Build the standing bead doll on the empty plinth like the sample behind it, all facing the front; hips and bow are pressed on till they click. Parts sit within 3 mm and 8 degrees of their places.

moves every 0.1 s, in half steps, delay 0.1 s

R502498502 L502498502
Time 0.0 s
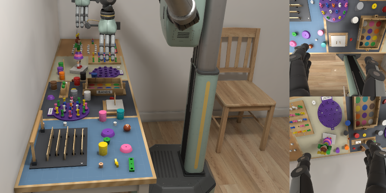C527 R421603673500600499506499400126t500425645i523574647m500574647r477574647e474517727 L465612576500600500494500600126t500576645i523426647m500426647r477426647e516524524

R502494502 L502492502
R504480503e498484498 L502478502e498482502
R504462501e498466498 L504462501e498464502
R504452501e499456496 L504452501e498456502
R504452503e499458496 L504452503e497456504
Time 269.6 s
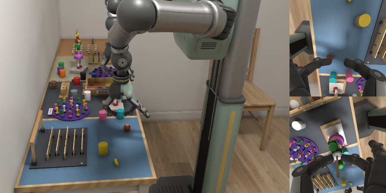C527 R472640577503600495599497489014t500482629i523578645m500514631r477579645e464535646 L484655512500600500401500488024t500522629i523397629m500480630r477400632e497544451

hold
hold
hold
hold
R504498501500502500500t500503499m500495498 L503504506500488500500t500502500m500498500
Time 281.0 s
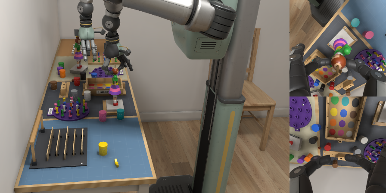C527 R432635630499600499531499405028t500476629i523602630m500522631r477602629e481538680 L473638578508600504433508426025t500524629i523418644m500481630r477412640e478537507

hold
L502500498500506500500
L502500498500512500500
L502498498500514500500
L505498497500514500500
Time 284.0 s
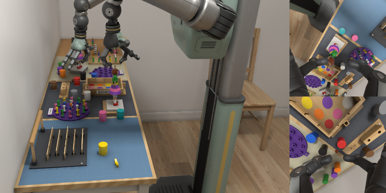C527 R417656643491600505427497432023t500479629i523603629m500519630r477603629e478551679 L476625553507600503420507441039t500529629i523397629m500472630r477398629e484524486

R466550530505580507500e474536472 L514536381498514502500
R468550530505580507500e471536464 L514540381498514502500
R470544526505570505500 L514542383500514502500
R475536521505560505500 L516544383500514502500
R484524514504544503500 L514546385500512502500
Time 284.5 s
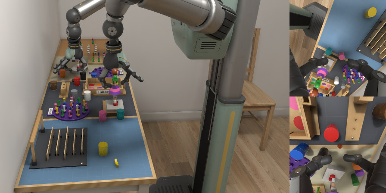C527 R408669651494599514400495491023t500479629i523602630m500519630r477603629e471560670 L479636521506600502412506452039t500529629i523397629m500472630r477398629e495530459

R492516511504528503500 L514548385498512502500e551528422
R497506504502514502500 L516550385498514502500e556528427
L513550387500514502500e565546422
L513550389500512502500e571560425
L513552389500512502500e576566432
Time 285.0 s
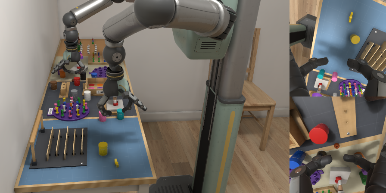C527 R408670652495599516400495501023t500479629i523602630m500519630r477603629e470563667 L482651490505600502407505463039t500529629i523397629m500472630r477398629e512541437

L512548401499512504500e572554445
L511540419497510504500e558540461
L508528441498508502500e539536477
R502500502 L505518462e526524485
L502508482
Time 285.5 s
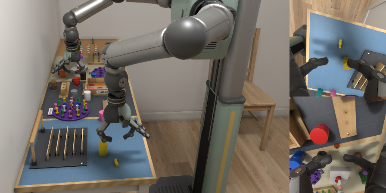C527 R408670652495599516400495501023t500479629i523602630m500519630r477603629e470563667 L484659472503600501405504470039t500529629i523397629m500472630r477398629e528552427

hold
L502498500
hold
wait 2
L502498502
R502498502 L501498504
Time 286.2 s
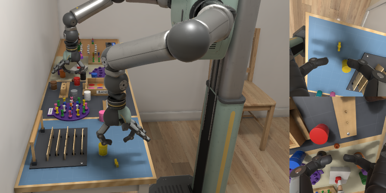C527 R408670652495599516400495501023t500479629i523602630m500519630r477603629e470563667 L484659472503600501405503470039t500529629i523397629m500472630r477398629e528553427

hold
hold
L502498500
hold
R502508500
R502522502
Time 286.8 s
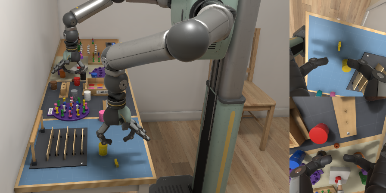C527 R407672652495599516400495501023t500479629i523602630m500519630r477603629e470563667 L484659473503600501405503470039t500529629i523397629m500472630r477398629e528553427

R502536502
R500542500
R502540498
R502530500
R502518500
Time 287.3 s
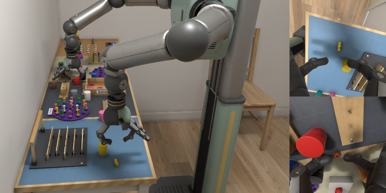C527 R407682652495599516400495501023t500479629i523602630m500519630r477603629e468570664 L484659473503600501405503470039t500529629i523397629m500472630r477398629e528553427

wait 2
R502500500
hold
Rt500503500m500497500
Rt500505500m500495500
hold
Rm500495500
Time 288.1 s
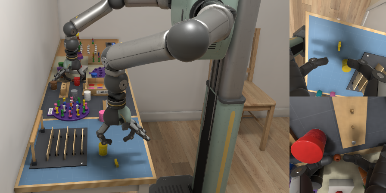C527 R407682652495599516400495501016t500482628i523602630m500516631r477603629e468570664 L484659473503600501405503470039t500529629i523397629m500472630r477398629e528553427

Rt500503501m500495500
Rt500498500m500499499
Rt500500499i500499501m500496498r500498502
Rt500501498i500495504m500495496r500494505
Ri500492507m500495497r500492506
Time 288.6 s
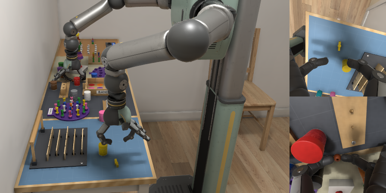C527 R407682652495599516400495501013t500483628i523601630m500514630r477602630e468570664 L484659473503600501405503470039t500529629i523397629m500472630r477398629e528553427

Rt500504499m500495498r500493506
Ri500494505r500494505
Ri500494505r500493505
Ri500493505m500495498
R502490500i500492506m500494498
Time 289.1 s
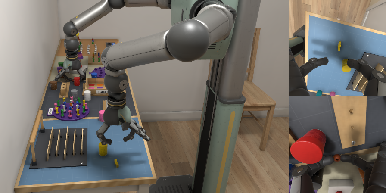C527 R407682652494599516400494501012t500484628i523596635m500513630r477590639e469570664 L484659473503600501405503470039t500529629i523397629m500472630r477398629e528553427

R502470500r500496503
R502446500i500494504r500495503e503468508
R504424499500498500500i500499501m500496498r500497502e502456514 L502498500
R516412486500494500500t500502499i500502498m500497499r500503498e507450521
R533408464498486500500e514448528
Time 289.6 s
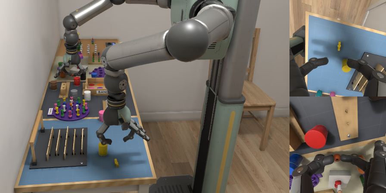C527 R408669652494599516400494499012t500484628i523589640m500513631r477585642e470560669 L484659473503600501405503470039t500529629i523397629m500472630r477398629e528553427

R550410444498478500500i500503497r500505496
R564418432498472498500i500499500m500496498r500504497
R571426423500468498500t500503499i500496502m500495498r500502499e509456507
R574430417498466498500i500494504m500495497r500497502e505444497
R576436415498466498500i500494504m500494497e500440486
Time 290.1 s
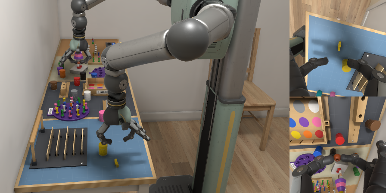C527 R423647634490599513403494475012t500484628i523589639m500513631r477592638e475547675 L484659473503600501405503470039t500529629i523397629m500472630r477398629e528553427

R579440412498466498500t500504498i500494504r500497502e495442477
R578446414499466496500i500494503m500494497r500497502e492436467
R581448412499464496500r500497502e490440458
R581452410498462498500e486454454
R581454406498462498500i500497501r500499501e487442444
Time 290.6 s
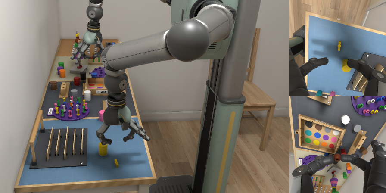C527 R446630607488599507419494441012t500484628i523580644m500513631r477586642e474531666 L484659473503600501405503470039t500529629i523397629m500472630r477398629e528553427

R583458406499464496500e487440432
R585464407499462496500e486454427
R579474412499464496500r500503498e484470427
R569486423498468498500e483480429
R554500441498476498500
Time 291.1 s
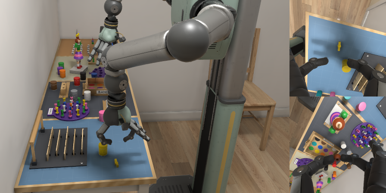C527 R466622584488599503441495419012t500484628i523578645m500513631r477587642e470519646 L484659472503600501405503470039t500529629i523397629m500472630r477398629e528553427

R535512466498484498500t500502499i500504499m500496498r500504497
R516516484i500507497m500497499r500506496
R506508497498498500500i500508496r500507495
Ri500507496r500507495
hold
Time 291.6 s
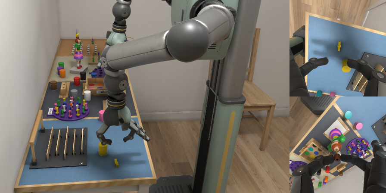C527 R472625577489599501450495414012t500484628i523586641m500513631r477591639e468520640 L484659473503600501405503470039t500529629i523397629m500472630r477398629e528553427

Ri500504497m500496498r500504497
hold
hold
R501500504
hold
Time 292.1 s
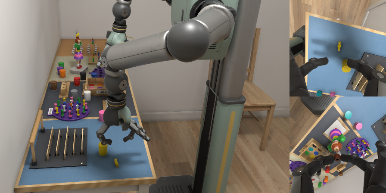C527 R472625577489599501450495414012t500484628i523590638m500513631r477593637e468520641 L484659472503600501405503470039t500529629i523397629m500472630r477398629e528553427

R502500502
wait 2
R502500502
R502504502500500502500
R502508502499500506500
R504510503499500506500
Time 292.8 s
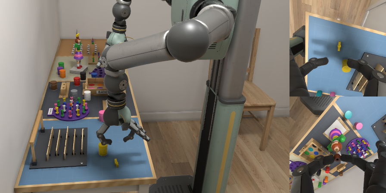C527 R472626577488599501450494414012t500484628i523590638m500513631r477593637e467521640 L484659472503600501405503470039t500529629i523397629m500472630r477398629e528553427

R504510503
R502508502
R502508502
R502508502
R502508502
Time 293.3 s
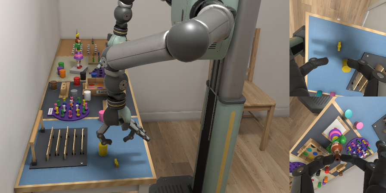C527 R472628577486599501450493414012t500484628i523590638m500513631r477593637e466522639 L484659472503600501405503470039t500529629i523397629m500472630r477398629e528553427

R502510502
R502510502
R502508502
R502508502
R502506502
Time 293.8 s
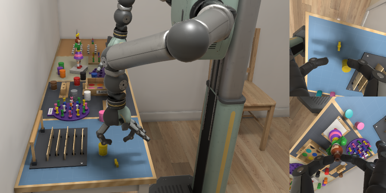C527 R472631577486599501450493414012t500484628i523590638m500513631r477593637e465524638 L484659472503600501405503470039t500529629i523397629m500472630r477398629e528553427

hold
hold
Rt500501500i500501500 L502512502500502500500t500499500m500501500
Rm500499499r500501499 L500526502t500495500m500505500
R502500502t500499500i500499500m500501500r500501500 L500538502
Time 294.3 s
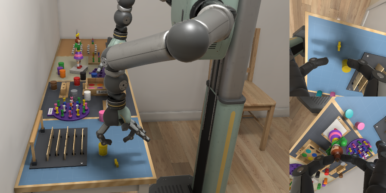C527 R472632577486599501450493414012t500484629i523590638m500513631r477593637e465525638 L484661473503600501404504471038t500529629i523397629m500473630r477398629e527554427

Ri500499500 L500542502m500505500
Rt500499500m500501500r500501499 L502538502t500497500m500505500e487526504
Rt500498500m500501500e498504502 L500526502t500498500m500505500e494526503
Rt500497500m500503500e500496498 L500512502500502500500t500498500e496516501
R502496502t500495500m500505500 Lt500497500
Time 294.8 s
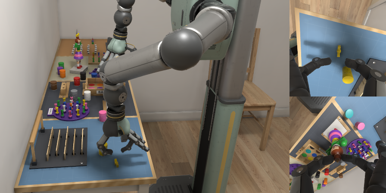C527 R472632577486599501450493414016t500482629i523590638m500516631r477593637e465524638 L483671472504600501404504471025t500524629i523397629m500481630r477398629e525559428

R502482502t500496500i500502499 Lt500501500
R501464506500498500500t500498500i500507496r500505496 Lt500498498i500501501m500505498r500502501
R502454518500492500500i500510493r500507494 Lt500499499i500500499m500500501r500499500
R501454534500484498500m500500499r500507494 Lm500501500
R499460564501468496500i500506495r500505496 Lt500498501m500498501
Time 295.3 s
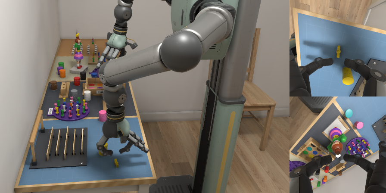C527 R472623581486599500455494411024t500478628i523598633m500520631r477599632e470519645 L483671472504600501404504472021t500522628i523399631m500483630r477398629e525560428

R497472594501452494500i500504497r500503497e551504628 Li500498498
R498484615501442492500i500503498r500502498e567520642 Li500498498
R497494623503436490500e576534638 Lt500499500
R497500623505434491500e578546622
R498504619505436493500e579550602
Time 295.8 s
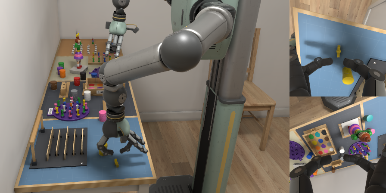C527 R471619610495600496508496400023t500478628i523602629m500519630r477602629e489526682 L483671473504600501404504472021t500521629i523402633m500482631r477397629e525560428

R498508607507442493500 Li500498498
R500508591507450495500
R499506566506464497500
R498504544504476499500 Li500497498
R499502520504488501500
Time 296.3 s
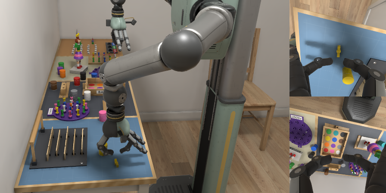C527 R471621631500600498545498411023t500478628i523602629m500519630r477602629e503537697 L483671473504600501404504472021t500521629i523404635m500482631r477397629e525560428

Li500496497
R502498500 Li500495496
hold
L504500501
L504514501500498500500
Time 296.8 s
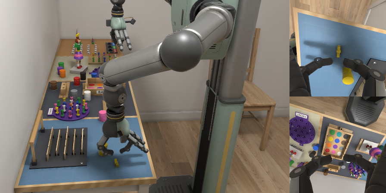C527 R470621633500600499548500412023t500478628i523602629m500519630r477602629e503537697 L484671473504600501404504472021t500521629i523398630m500482631r477397629e525560428

L502530500
L502540500
L502544498
L502536498
L502524500
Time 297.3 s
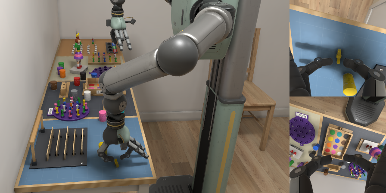C527 R470621633499600499548500412023t500478628i523602629m500519630r477602629e503537697 L484681473504600501404504471021t500521629i523397629m500482631r477397629e522565429

L502512500
hold
hold
Lt500498500m500502500
Lt500495500m500505500
L500498500
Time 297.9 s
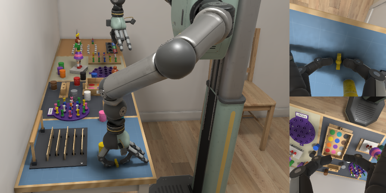C527 R470621633499600499548500412023t500478628i523602629m500519630r477602629e503537697 L484683473504600501404504471016t500518629i523397629m500484631r477397629e522565430

Lt500496500m500505500
Lt500496500m500505500
Lm500505500
Lt500501500m500501500
Lt500500499i500502501m500503498r500502502
Lt500498497i500505504m500506495r500505504
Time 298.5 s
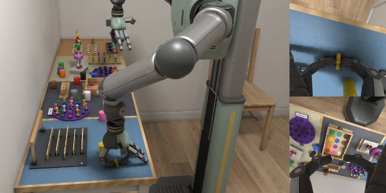C527 R470621633499600499548500412023t500478628i523602629m500519630r477602629e503537697 L484683473504600501404504471010t500516629i523397629m500488631r477397629e522565430

Lt500496497i500506505r500506505
Lt500495498i500506505m500507497r500506505
Li500506505m500506498r500506505
Li500506505r500506505
Li500507505r500507505
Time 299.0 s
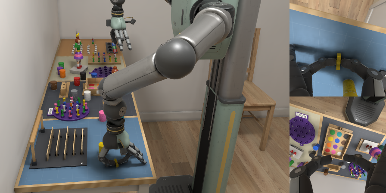C527 R470621633499600499548500412023t500478628i523602629m500519630r477602629e503537697 L484683473504600501404504471008t500515628i523405636m500490630r477405635e522565430

Lm500507497r500507504
L500496502t500496498r500507504
L499482506i500506504r500507504
L500464516i500507504r500507504
L501444538r500507504
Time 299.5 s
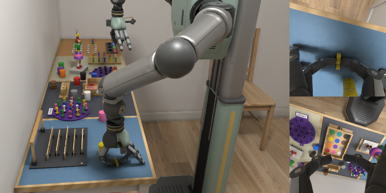C527 R470621633500600499548500412023t500478628i523602629m500519630r477602629e503537697 L483679474504600501404504471008t500515629i523413641m500490630r477414641e522564430

L497428564500502502500r500507504e472468512
L497422584502504502500i500504502r500506503e454464526
L495420598502504500500
L494420604502506500500
L494424606502506500500i500503501
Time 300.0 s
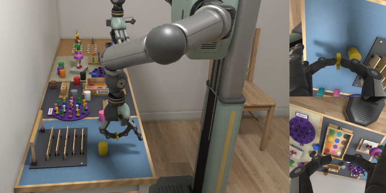C527 R470621633499600499548500412023t500478628i523602629m500519630r477602629e503537697 L482658497502600502403503474008t500515629i523418644m500490630r477422645e510555437

L496428606502504500500
L495430610502504500500e427446579
L493432612502506500500i500502501r500501500e432430588
L493434612504506501500e443442589
L495436612504506501500e452456588
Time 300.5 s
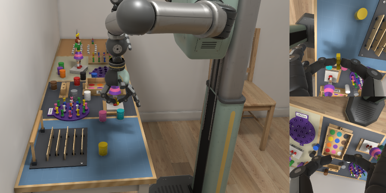C527 R470622633500600499548500412023t500478628i523602629m500519630r477602629e503537697 L479639527502600504402502479007t500515629i523422645m500490630r477423645e492541458

L495438614504506501500e460440600
L495444614e468440605
L495446614504504501500e474460601
L492452618504506501500
L493462614504506501500
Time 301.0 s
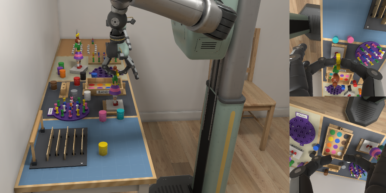C527 R470621633499600499548500412023t500478628i523602629m500519630r477602629e503537697 L477624560501600506401502484007t500515629i523422645m500490630r477423645e483528487

L495482596504506503500
L497498578
L499516548502502500500
L499524522
L501518506
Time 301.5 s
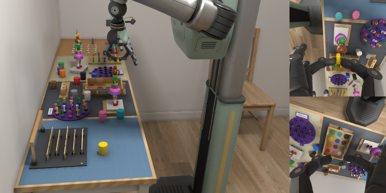C527 R470621633499600499548500412023t500478628i523602629m500519630r477602629e503537697 L475625579501600507401502487007t500515629i523422645m500490630r477423645e480530503

hold
hold
hold
L502498498
hold
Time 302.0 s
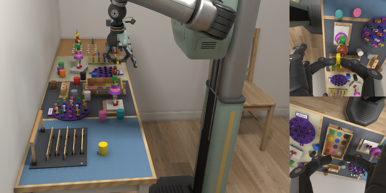C527 R470621633499600499548500412023t500478628i523602629m500519630r477602629e503537697 L475626579501600507401502487007t500515629i523422645m500490630r477423645e480530504

L501498496
L503498494
hold
hold
hold
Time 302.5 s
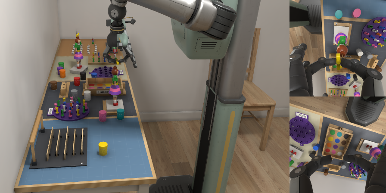C527 R470621633499600499548500412023t500478628i523602629m500519630r477602629e503537697 L475626578501600507401502487007t500515629i523422645m500490630r477423645e480530503

L498500498498502500500
L494502497494508501500
L492502497490510501500
L492502497490510501500
L495502495492510501500
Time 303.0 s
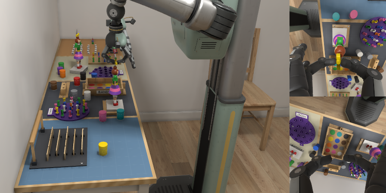C527 R470621633499600499548500412023t500478628i523602629m500519630r477602629e503537697 L473627578501600500400501494007t500515629i523422645m500490630r477423645e480529508

L499502496
L502504498
L502506498
L502506498
L502506498
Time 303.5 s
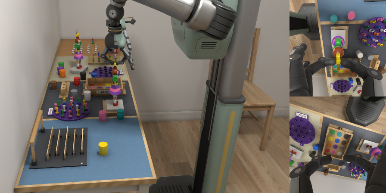C527 R470621633499600499548500412023t500478628i523602629m500519630r477602629e503537697 L473628578501600499400501495007t500515629i523422645m500490630r477423645e480529510

L504504499
hold
L502500498
hold
hold
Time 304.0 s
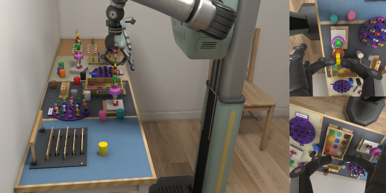C527 R470621633499600499548500412023t500478628i523602629m500519630r477602629e503537697 L473629578501600499400501495007t500515629i523422645m500490630r477423645e480530510

Lt500498499m500504498
Lt500499500m500501500
Lt500501500m500499500
hold
Lt500502500m500499500
